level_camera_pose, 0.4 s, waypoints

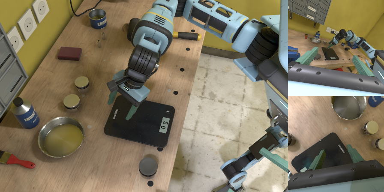R -82 773 513, -37 91 -17, -77 -19 61, 69. L 229 608 231, -70 7 71, 69 -21 70, 110. Camera 1741, 0 81 59, 100 1 0
R480693378463591483423481561069 L557652308430507571569479570110

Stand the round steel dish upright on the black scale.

R457692356444582492448472580052
